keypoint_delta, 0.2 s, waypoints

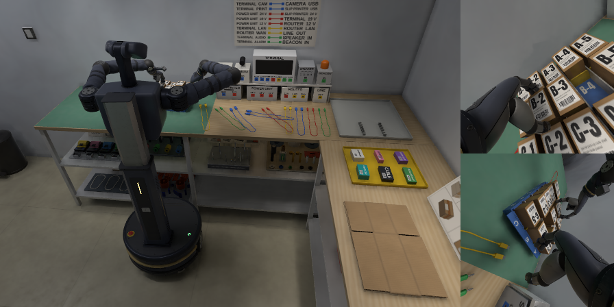R -232 925 1913, 24 84 48, -97 16 21, 61, tips 15 9 125, 24 84 125, 6 85 125, -10 40 66, -22 40 59. L -533 961 2022, -3 100 1, -20 0 -98, 73, tips 15 -3 124, 24 -91 125, 7 -92 126, -10 -42 56, -22 -42 51. Base. Camera 1091, -2 62 78, 100 3 0

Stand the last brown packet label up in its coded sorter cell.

R499500499505498500497500501t500500500i500500500r500500499l500500500 L499505500503500515498500487t501476498i498513500m501512499r500500500l500500500 B500500500
